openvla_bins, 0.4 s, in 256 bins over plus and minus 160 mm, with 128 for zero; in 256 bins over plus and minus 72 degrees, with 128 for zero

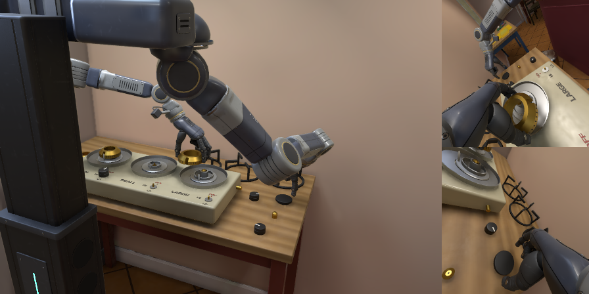R 228 142 1218, -2 93 37, -48 -34 81, 48, tips 15 3 124, 15 90 125, 7 44 74, -10 41 66, -21 39 60. L -103 32 1205, -4 93 38, -96 -14 25, 84, tips 15 3 124, 24 -96 125, 6 -96 125, -10 -42 56, -22 -42 51. Base. Camera 637, 3 -93 -37

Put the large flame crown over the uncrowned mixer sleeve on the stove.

128 128 128 128 128 128 127 128 128 128 128 128 128 128 128 128 128 128 128 128 128 128 160 141 128 128 134 130 185 128 128 128 128 128 128 128 128 128 128 128 128 128 128 128 128 128 128
